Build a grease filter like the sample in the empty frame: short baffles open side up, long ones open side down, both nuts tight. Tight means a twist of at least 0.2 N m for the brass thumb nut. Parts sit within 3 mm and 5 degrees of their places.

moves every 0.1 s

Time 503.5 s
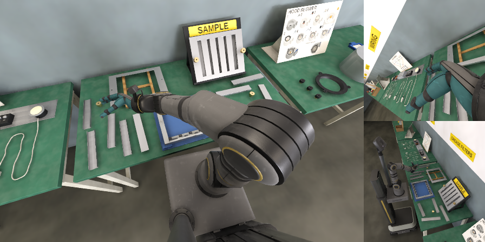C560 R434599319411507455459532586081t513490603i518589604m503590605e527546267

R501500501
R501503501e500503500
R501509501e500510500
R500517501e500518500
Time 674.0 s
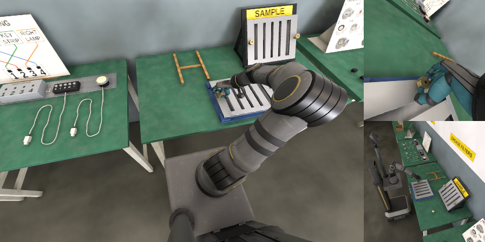C560 R550643369499600500422500563012t514522591i515556592m505536556e560555292

R500499499500561499500
R500500499500558499500m500501498
R500500498501547500500
R500500498501535500500
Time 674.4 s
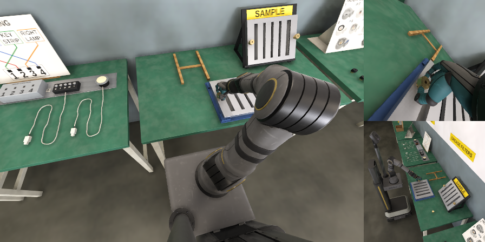C560 R550643369500600500479499598012t514522591i515556592m505537554e546548285

R500500499500526500500
R500500499499523500500
R500500499499523500500
R500500499500521500500
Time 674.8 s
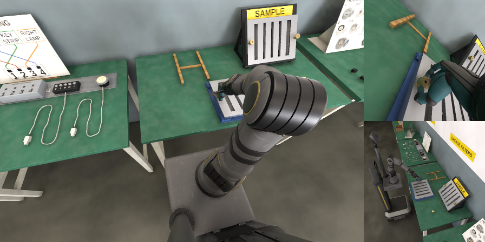C560 R550643369500600500509500600012t514522590i515556592m505537553e539547283

R499500499500519500500
R499500499500517500500
R499500499500517500500
R499500499500517499500
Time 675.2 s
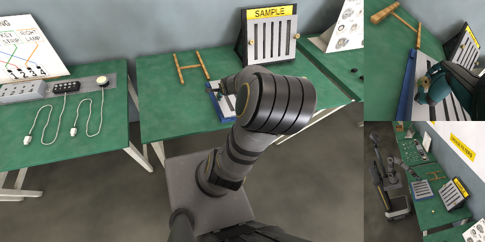C560 R550643369499600500531500595012t514522590i515557592m505537553e536547283

R499499499500517499500
R499499499500519499500
R500500499500530500500
R500500500500544500500e489503517
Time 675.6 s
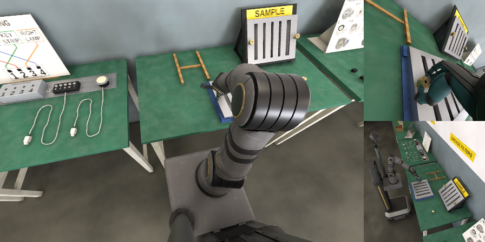C560 R550643369499600500559500581012t514522590i515557592m505537553e534547284

R500499500500555499500
R499499500500559499500
R499499500500561499500
R499499500499561500500
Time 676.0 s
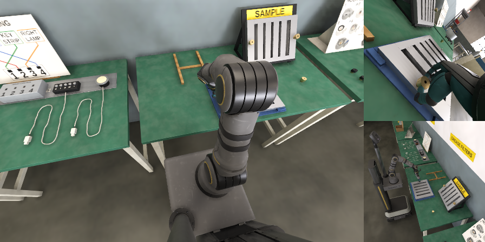C560 R550643368500600501598500519012t514522591i515556592m505537553e529550295

R499499500499561500500
R499499501499560500500
R499499501500560499500
R500499501500560499500
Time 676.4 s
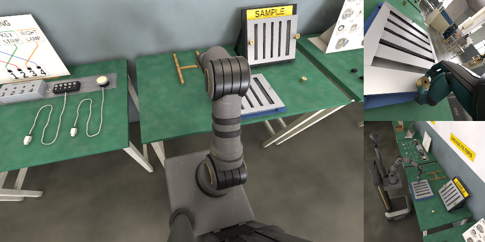C560 R550643368500600501584500446012t514522591i515556592m505537553e526558309

R500499501500560500500
R500499501499559500500
R500499501499543501500
R500499501499522500500
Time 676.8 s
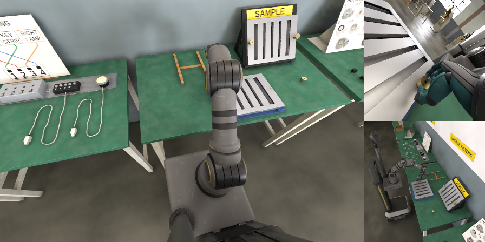C560 R550643369500600500535500406012t514522591i515556592m505537553e528568320

R500499500500507500500
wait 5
R501499500
hold
hold
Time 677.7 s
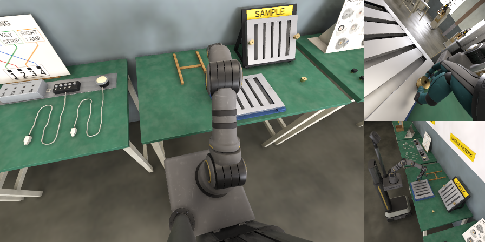C560 R550643369500600500532500405012t514522591i515556592m505537553e529568320

R501499500500498500500t502505498i501493497
R501499500500495501500t500501500i500499500
R501499500500484501500t500499500i500501500
R501499500500471500500t499498500i500502500
